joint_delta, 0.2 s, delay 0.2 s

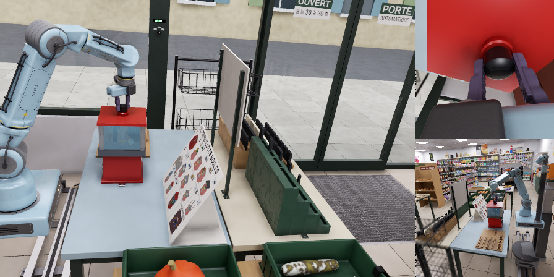R joints -8 17 31 99 -32 79 75, 446 244 1108, 0 0 -100, -82 -57 0, 35. Torso joints 504. Base. Camera 422 -1161 1625, 23 88 -42, 97 -22 9

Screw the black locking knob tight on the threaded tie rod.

R442482401510534488935465 B500500500
